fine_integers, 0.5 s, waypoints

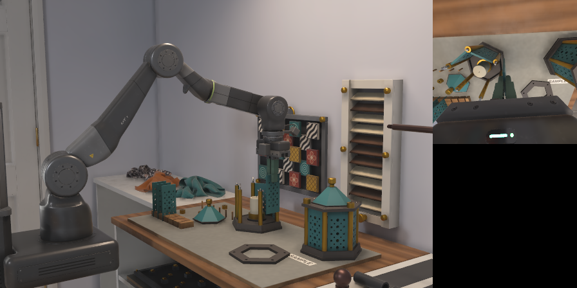R 674 -169 1006, 0 0 -100, 6 -100 0, 3. Base. Camera -364 -1486 1325, 53 84 -12, 85 -53 -1
67357,-16935,100640,-31361,-911,52,342,0,0,0

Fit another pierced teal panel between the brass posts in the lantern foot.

67388,-16895,97980,-31366,-907,18,42,-12,2,1
